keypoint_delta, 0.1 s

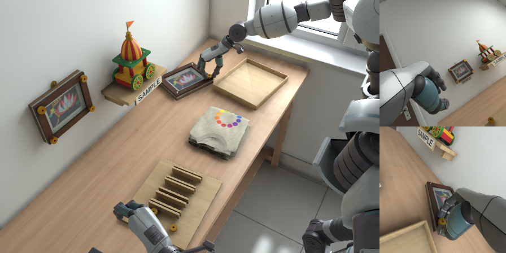R 83 1060 1419, -5 100 -1, -100 -5 -1, 18, tips 21 38 153, 34 76 155, 9 77 155. L -171 865 517, -56 64 53, 46 77 -44, 24, tips 21 -35 153, 30 -80 155, 6 -80 155. Base. Camera 1112, -1 71 71, 100 1 0

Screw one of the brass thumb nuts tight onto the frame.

R501500500496500501505500504t501502500i500497500m500498500 L500500500498497502502504498t500500500m500500500 B500500500
